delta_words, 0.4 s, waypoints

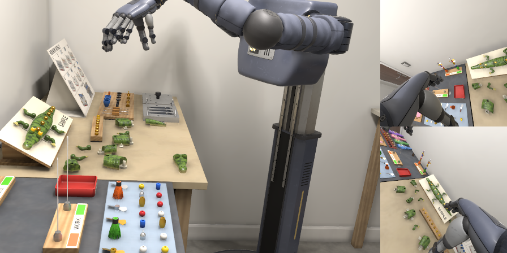R -166 180 1573, 0 100 0, -83 0 -56, 96, tips 15 -12 123, 21 106 124, 4 106 125, -13 107 122, -28 104 102. L -157 152 1176, 0 100 0, 83 0 56, 96, tips 15 12 123, 21 -106 124, 4 -106 125, -13 -107 122, -28 -104 102. Base. Camera 527, 3 29 96, 100 -9 0

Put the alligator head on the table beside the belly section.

R away 2 tipaway 0 L left 1 away 2 tipaway 0 B500500520
